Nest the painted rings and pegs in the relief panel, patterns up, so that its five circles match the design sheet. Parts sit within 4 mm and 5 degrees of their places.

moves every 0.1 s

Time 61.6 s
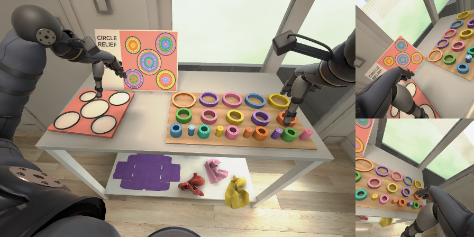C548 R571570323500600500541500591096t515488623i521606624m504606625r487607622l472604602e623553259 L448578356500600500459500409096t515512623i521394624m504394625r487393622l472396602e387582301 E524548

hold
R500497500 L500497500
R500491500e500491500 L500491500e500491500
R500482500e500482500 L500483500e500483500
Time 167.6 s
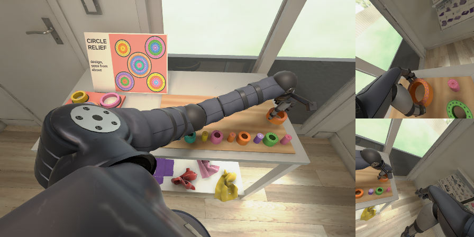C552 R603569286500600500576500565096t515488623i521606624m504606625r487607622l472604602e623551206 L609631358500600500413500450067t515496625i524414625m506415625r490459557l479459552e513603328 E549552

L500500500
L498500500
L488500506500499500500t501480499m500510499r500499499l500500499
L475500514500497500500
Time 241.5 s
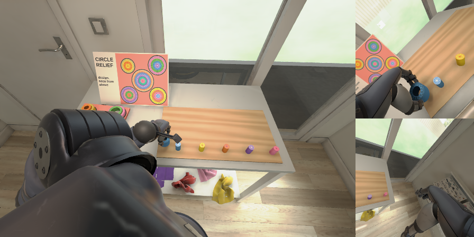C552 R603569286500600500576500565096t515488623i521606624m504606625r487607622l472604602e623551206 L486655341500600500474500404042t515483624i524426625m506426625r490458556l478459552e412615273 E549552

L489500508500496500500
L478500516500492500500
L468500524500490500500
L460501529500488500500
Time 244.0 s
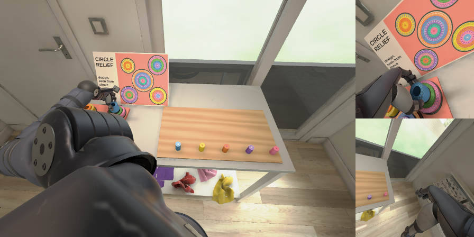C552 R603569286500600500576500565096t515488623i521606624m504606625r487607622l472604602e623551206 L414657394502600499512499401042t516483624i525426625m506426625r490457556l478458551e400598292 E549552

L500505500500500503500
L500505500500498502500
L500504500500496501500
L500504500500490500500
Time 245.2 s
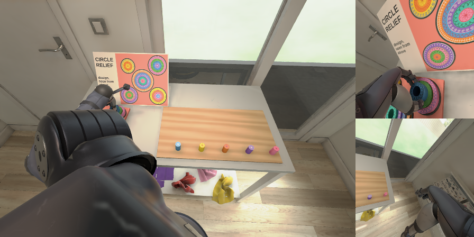C552 R603569286500600500576500565096t515488623i521606624m504606625r487607622l472604602e623551205 L413664394499600499554500416042t515483624i524425625m506426626r490457556l478458551e409609295 E549552

L500505500500500500500t500501500i500499500m500499500
L500502499t500502500i500498500m500498500
Lt500502500i500496500m500497500
Lt500503500i500496500m500496500
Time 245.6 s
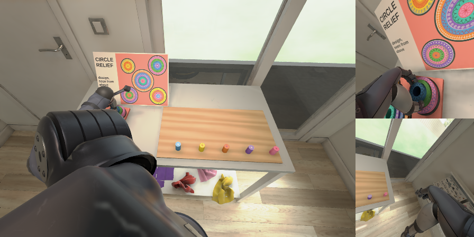C552 R603569286500600500576500565096t515488623i521606624m504606625r487607622l472604602e623551205 L413666394499600499554500416048t515486624i525423625m506423626r490457556l478458551e410610295 E549552

L500500500t500507500i500492500m500490500r500501502l501502503
Lt500506500i499494500m500492500r500502506l501503505
Lt500503500i499496500r500501504l501503505
L501498500l500501504
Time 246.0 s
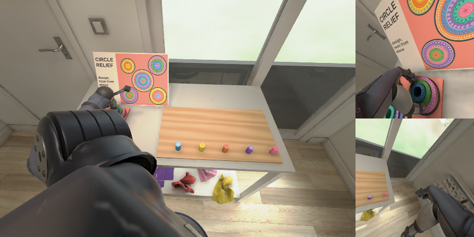C552 R603569286500600500576500565096t515488623i521606624m504606625r487607622l472604602e624551205 L413666394499600499554500416062t515492624i524416625m506414626r490459561l479461555e410610295 E549552

L504490500500501500500i500499500r500500502l500500504
L510482500500502500500
L527484501500507500500r500500502e497496504
L545492501500511500500t500496500i500504500m500505499r500501504e501499507
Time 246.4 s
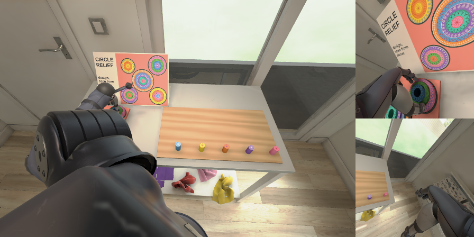C552 R603569286500600500576500565096t515488623i521606624m504606625r487607622l472604602e624551206 L419660394499600499550500414062t515492624i524415625m506414626r490459563l478461559e409609296 E549552

L555497499500513500500t500494500i500507500m500508499e505503509
L557499498500514499500t500494500i500503500m500503499r500500501e507504509
L556499497500514499500t500498500i500502500m500502500r500500501e508504510
L556499495500514500500t500496500i500505500m500504500e509504511
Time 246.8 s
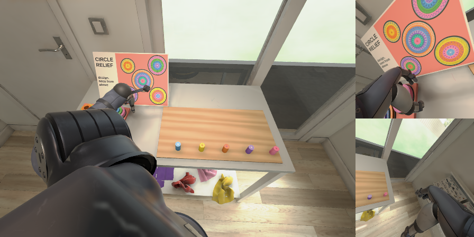C552 R603569286500600500576500565096t515488623i521606624m504606625r487607622l472604602e623551205 L443660394499600499532500405051t515486624i524420625m506420625r490460566l478461559e411610299 E549552

L556500492500515500500e509504512
L555500491500515499500t500496500m500504500
L554499490500515499500t500496500i500502500r500500499
L554499488500515499500t501488498i499506499m500505499r500500497l501500498
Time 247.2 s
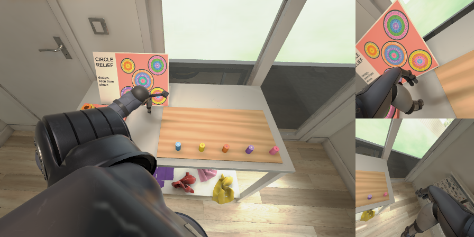C552 R603569286500600500576500565096t515488623i521606624m504606625r487607622l472604602e623551206 L466660390499600500511500401042t515482624i524425625m506425625r490460566l478461559e416612304 E549552

L554499485500515499500t500498500i500502500m500501500r500500499l501500500
L554499484500516500500t500502500i500499500r500500501
L553499482500516500500e514504514
L552500481500516499500l500500501
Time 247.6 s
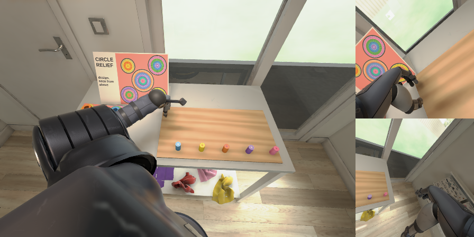C552 R603569286500600500576500565096t515488623i521606624m504606625r487607622l472604602e623551206 L490659383498600500488500401038t515480624i523426625m506426625r490460566l479461559e422615310 E549552

L551500479499516499500
L551500477499517499500
L550499475500517499500
L549499473500517499500
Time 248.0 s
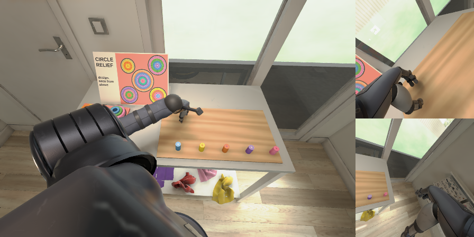C552 R603569286500600500576500565096t515488623i521606624m504606625r487607622l472604602e623551206 L511659373499600500464500407040t515480624i523426625m506426625r490460566l479461560e431618314 E549552

L548499471500516499500
L547499470500516499500
L546499469500517500500
L545500468500517500500
